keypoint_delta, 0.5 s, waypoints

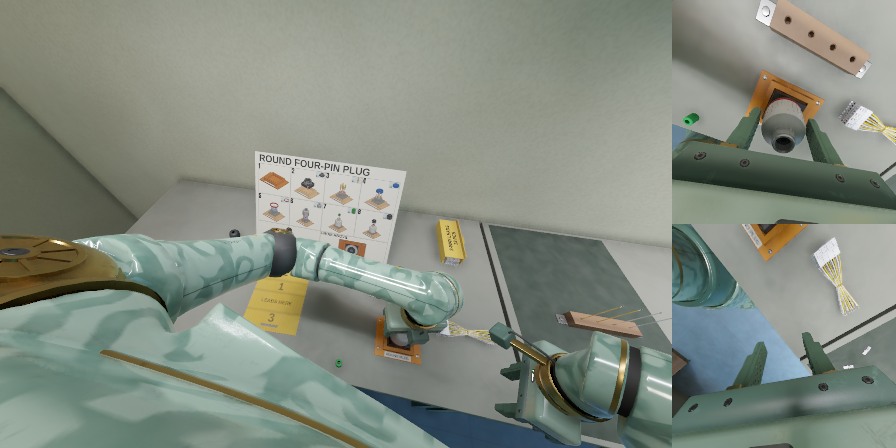R 301 491 24, 0 100 0, 55 0 83, 50. L 156 566 142, 0 100 -1, 100 0 2, 62. Base. Head 28 50. Camera 621, 0 77 64, 100 0 0

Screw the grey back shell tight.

L500500499465500452534500551 B500500500
